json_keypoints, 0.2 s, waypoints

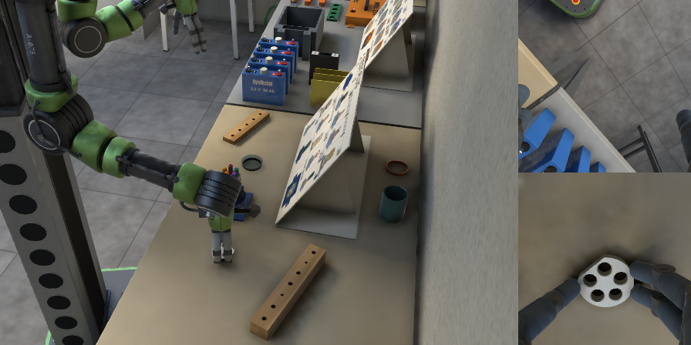R 344 -271 867, 0 0 -100, -1 -100 0, 44, tips 0 -31 145, 12 30 147, -12 30 146. L 272 420 1042, 0 0 -100, -51 86 0, 126, tips 0 75 145, 12 -74 147, -12 -74 147. Base. Camera 353 -1147 1802, 6 77 -64, 100 -9 0
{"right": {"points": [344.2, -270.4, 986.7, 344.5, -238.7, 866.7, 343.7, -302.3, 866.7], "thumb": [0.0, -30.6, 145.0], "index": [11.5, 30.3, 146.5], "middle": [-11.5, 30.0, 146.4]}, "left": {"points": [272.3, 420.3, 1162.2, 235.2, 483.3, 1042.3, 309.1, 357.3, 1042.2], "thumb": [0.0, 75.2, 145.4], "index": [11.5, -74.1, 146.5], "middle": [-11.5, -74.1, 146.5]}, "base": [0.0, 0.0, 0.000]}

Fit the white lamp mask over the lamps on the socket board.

{"right": {"points": [344.0, -270.4, 996.3, 344.2, -246.1, 876.3, 343.6, -294.7, 876.3], "thumb": [0.0, -23.8, 143.9], "index": [11.5, 22.7, 145.4], "middle": [-11.5, 23.2, 145.3]}, "left": {"points": [272.5, 420.3, 1162.2, 235.4, 483.3, 1042.2, 309.3, 357.3, 1042.2]}}
